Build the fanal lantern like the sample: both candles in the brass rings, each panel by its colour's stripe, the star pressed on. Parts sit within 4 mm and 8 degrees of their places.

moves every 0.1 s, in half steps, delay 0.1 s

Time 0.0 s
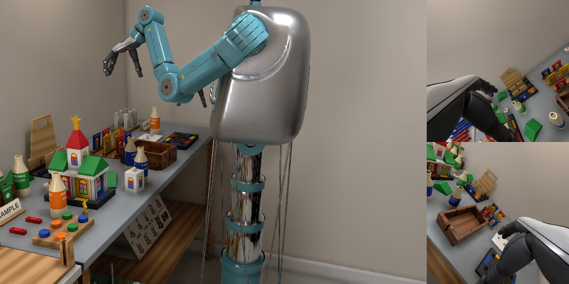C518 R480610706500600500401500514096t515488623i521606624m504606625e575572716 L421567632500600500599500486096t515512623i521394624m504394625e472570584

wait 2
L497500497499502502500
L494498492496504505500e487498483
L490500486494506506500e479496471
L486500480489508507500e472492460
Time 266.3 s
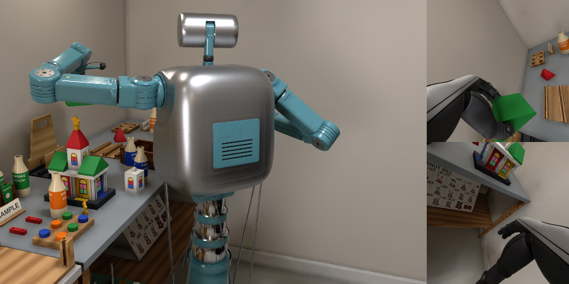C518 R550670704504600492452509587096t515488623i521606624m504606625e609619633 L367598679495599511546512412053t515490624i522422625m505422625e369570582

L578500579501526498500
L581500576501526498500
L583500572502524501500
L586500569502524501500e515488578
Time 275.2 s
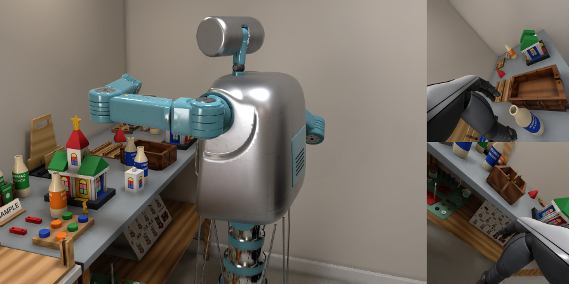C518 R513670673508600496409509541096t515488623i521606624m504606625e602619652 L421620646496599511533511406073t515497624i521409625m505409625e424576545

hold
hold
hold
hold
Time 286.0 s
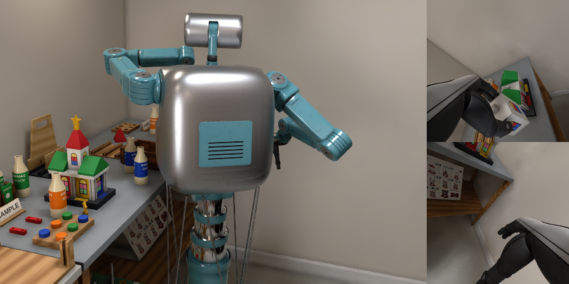C518 R573670690502600491476509597096t515488623i521606624m504606625e611619607 L470604711499600500525500403045t514484624i521425625m505424625e405563673

hold
hold
hold
L498500512
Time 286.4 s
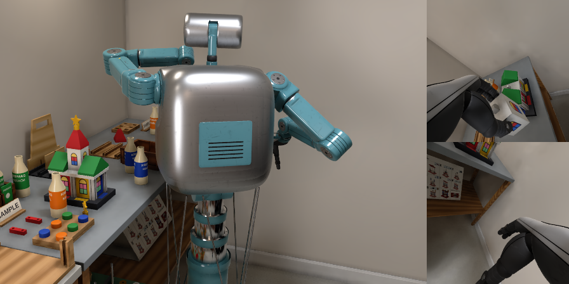C518 R572670690502600491475509596096t515488623i521606624m504606625e611619607 L470604710500600500526500403045t514484624i521425625m505424625e405563673

L497500526
L493500549500506500500
L492500565500514500500
L490502569501524498500
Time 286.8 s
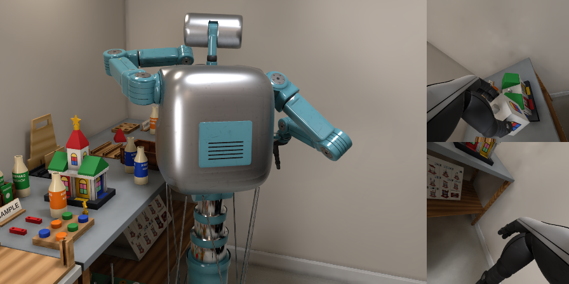C518 R572670690502600491475509596096t515488623i521606624m504606625e611619607 L469604720499600500521500402045t514484624i521425625m505424625e405564673

L492502565501532498500
L493502561503536499500
L492504557503536499500
L492506557501536498500e494510498
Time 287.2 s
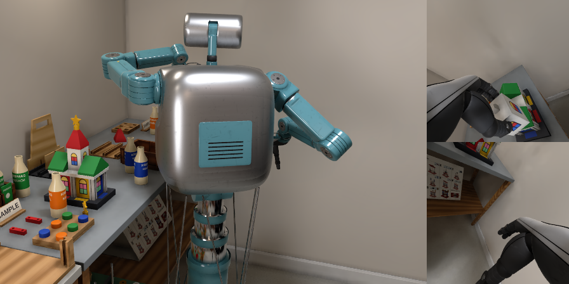C518 R572670690502600491475509596096t515488623i521606624m504606625e611619607 L468605732500600500499500400045t514484624i521425625m505424625e403567673

L492506557501534498500
L492508559503530499500t502486498m500505499
L492514559503524499500
L494518551500514500500
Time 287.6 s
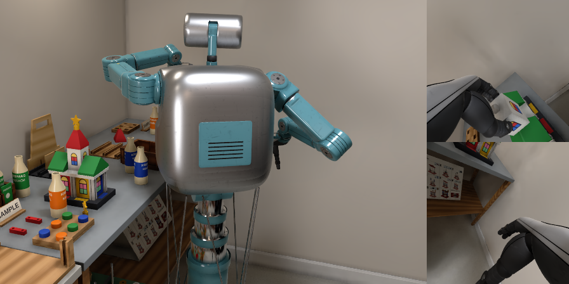C518 R572670690502600491475509596096t515488623i521606624m504606625e611619607 L466607744501600500476501403045t515484624i521425625m504424625e404569673

L497518539
L498518523
L499516510
L499508504
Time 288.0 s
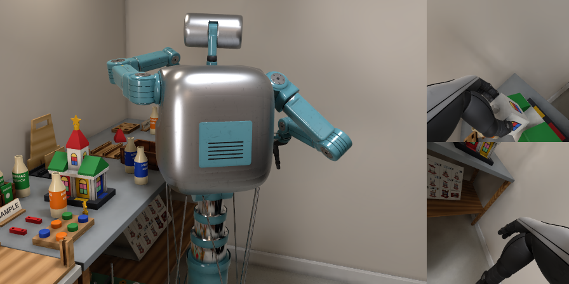C518 R572670690502600491475509596096t515488623i521606624m504606625e611619607 L465611751501600500472500404045t515484624i521425625m504424625e408573676

hold
L500500500
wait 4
L499498497
hold
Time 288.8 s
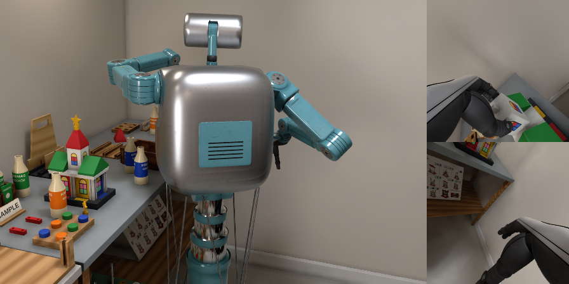C518 R572670690502600491475509596096t515488623i521606624m504606625e611619607 L465611752501600500472500404045t515484624i521425625m504424625e408573676

hold
hold
hold
L501502498501500504500
hold
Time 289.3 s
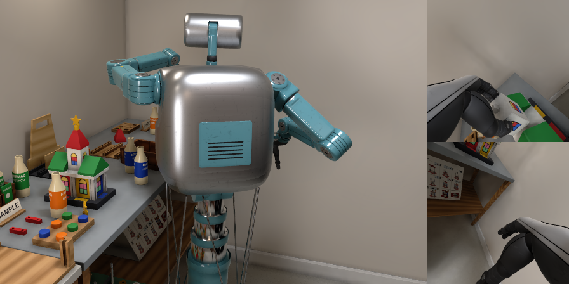C518 R572670690502600491475509596096t515488623i521606624m504606625e611619607 L465611751500600500472500404045t515484624i521425625m504424625e408573676

L503504499501500503500
L500504500
L500506500
L500508500
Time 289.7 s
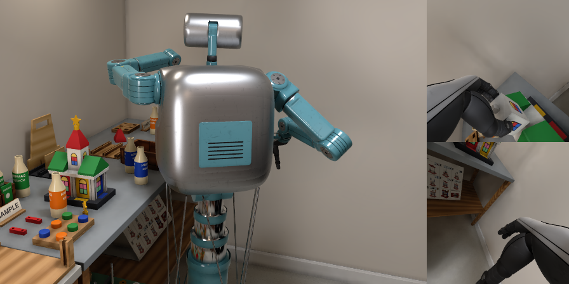C518 R572670690502600491475509596096t515488623i521606624m504606625e611619607 L465612751499600501472500404045t515484624i521425625m504424625e408573676

L500510500
L500510500
L500510500
L500510500
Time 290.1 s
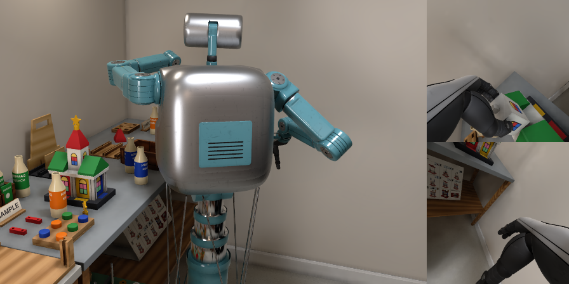C518 R572670690502600491475509596096t515488623i521606624m504606625e611619607 L465614751499600501472500404045t515484624i521425625m504424625e408574676

L500510500
L500510500
L500510500
L500510500
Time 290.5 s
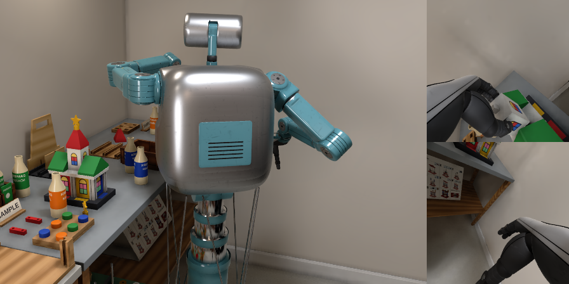C518 R572670690502600491475509596096t515488623i521606624m504606625e611619607 L465617751499600501472500404045t515484624i521425625m504424625e408575676

L500512500
L500512500
L500510500
L500510500
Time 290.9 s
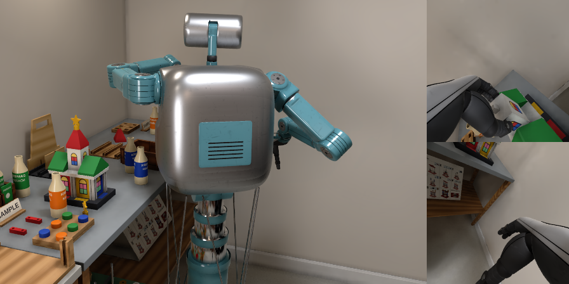C518 R572670690502600491475509596096t515488623i521606624m504606625e611619607 L465619751499600501472500404045t515484624i521425625m504424625e407577676

L500510500
L500510500
L500510500
L500510500e500498500
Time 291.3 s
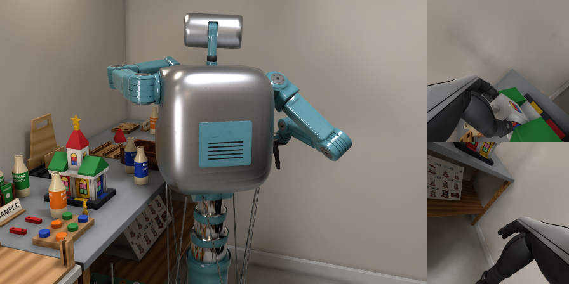C518 R572670690502600491475509596096t515488623i521606624m504606625e611619607 L465621751499600501472500404045t515484624i521425625m504424625e407578676

L500512500
L500510500
L500510500
L500510500
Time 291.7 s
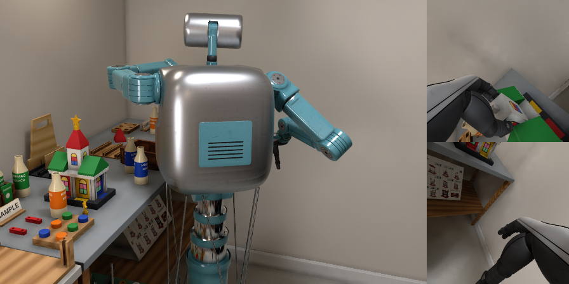C518 R572670690502600491475509596096t515488623i521606624m504606625e611619607 L465623751499600501472500404045t515484624i521425625m504424625e407578676

L500512500
L500508500
L500504500
hold
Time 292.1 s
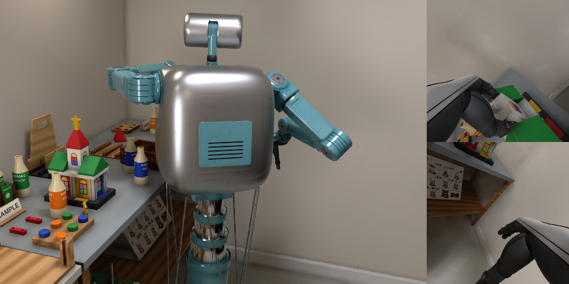C518 R572670690502600491475509596096t515488623i521606624m504606625e611619607 L465625751499600501472500404046t515485624i521424625m504424625e407579676

hold
Lt500493499i500504499m500503499
Lt500501500i500501500m500501500
Li500499500m500499500
Lt500501500i500498500m500498500
Lt500501500i500498500m500497500
Lt500502500i500497500m500497500
Lt500508500i500492500m500491500
Lt500509500i500490500m500490500
Lt500507500
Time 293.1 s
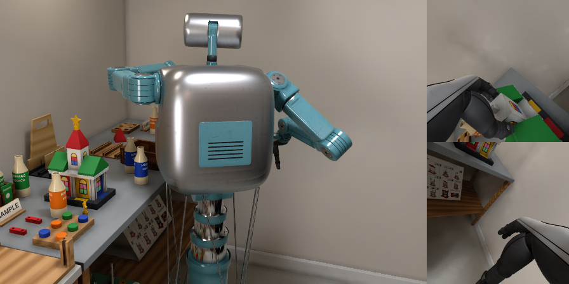C518 R572670690502600491475509596096t515488623i521606624m504606625e611619607 L465625751499600501472500404055t515489624i521420625m504419625e407579676

Lt500503500
hold
Li500499500
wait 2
L500492500
L500482500
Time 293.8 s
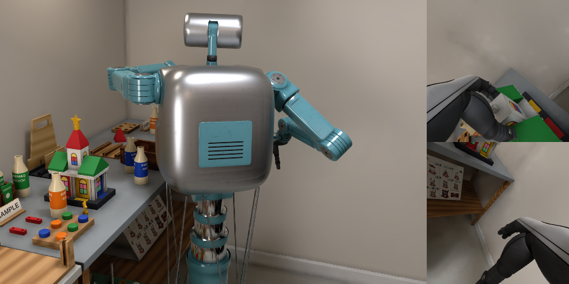C518 R572670690502600491475509596096t515488623i521606624m504606625e611619607 L465625751499600501472500404069t515496624i521411625m504411625e407579676

L490466499500498500500
L473452499500496500500
L445450499500492500500
L417464500500486500500
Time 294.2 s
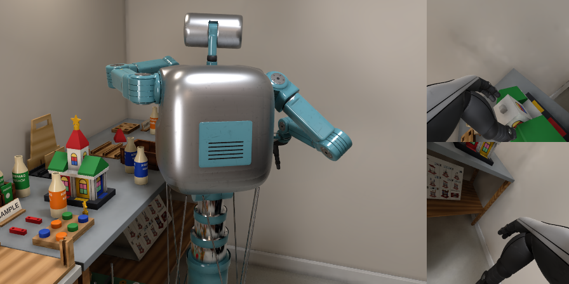C518 R572670690502600491475509596096t515488623i521606624m504606625e611619607 L463619751499600501474501403069t515496624i521411625m504411625e406576675

L401478498498482499500e450486467
L394488498498478499500e451488465
L394496498500476500500e456496467
L396500499500476500500e458500464
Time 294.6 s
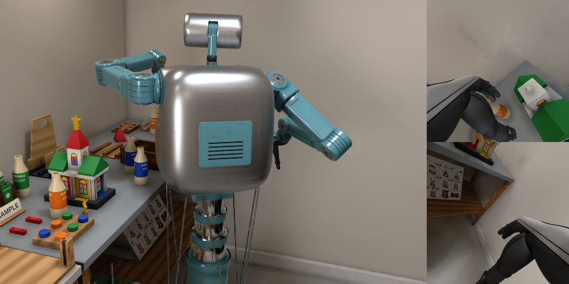C518 R572670690502600491475509596096t515488623i521606624m504606625e611619607 L443613751499600500486500401069t515496624i521411625m504411625e396573669

L396502499500474500500
L394506498500472500500
L396514499500474500500
L398526500500474500500
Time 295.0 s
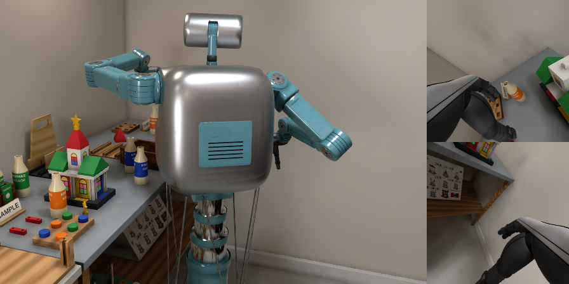C518 R572670690502600491475509596096t515488623i521606624m504606625e611619607 L421613751500600500505500400069t515496624i521411625m504411625e388574662

L404542500500474500500
L413556499500476500500e483518481
L427572497500478500500
L443584499500480500500
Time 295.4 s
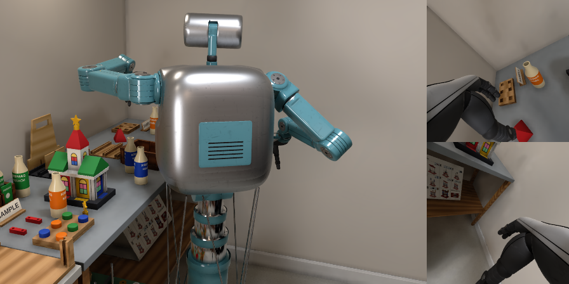C518 R572670690502600491475509596096t515488623i521606624m504606625e611619607 L400622750500600500524500403069t515496624i521411625m504411625e383577657

L462586499500484500500
L478576501500490500500
L491560501
L497544501501498503500
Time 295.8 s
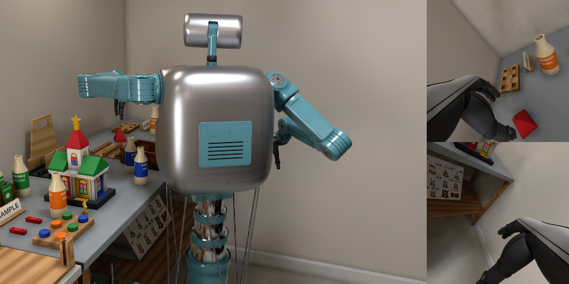C518 R572670690502600491475509596096t515488623i521606624m504606625e611619607 L391639750501600500535500406069t515496624i521411625m504411625e383585656

L498528499
L500518500500500500500
L500510500
hold
